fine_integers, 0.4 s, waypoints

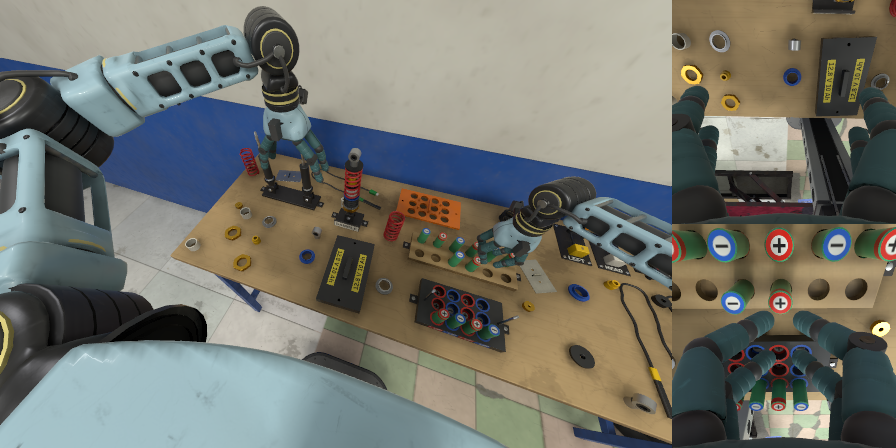R 508 -272 924, -1 0 -100, -1 -100 0, 14, tips 19 -15 131, 19 15 131, -19 15 131, -19 -15 131. L 470 238 1116, 0 0 -100, 0 -100 0, 112, tips 19 66 131, 19 -66 131, -19 -66 131, -19 66 131. Base. Camera 123 23 1446, 55 19 -81, 32 -95 0
50776,-27221,92358,-31387,146,229,1363,1884,-1498,13068,1857,1484,13089,-1857,1464,13126,-1857,-1527,13098,47007,23817,111626,-31410,-1,24,11170,1856,6610,13104,1857,-6607,13105,-1857,-6607,13105,-1857,6614,13101,0,0,0

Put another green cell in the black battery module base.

52509,-26933,88557,-31408,154,29,1384,1885,-1504,13065,1857,1580,13127,-1857,1500,13137,-1857,-1522,13139,46982,23811,111630,-31418,-2,24,11170,1856,6610,13104,1857,-6607,13105,-1857,-6607,13105,-1857,6614,13101,4,17,-1
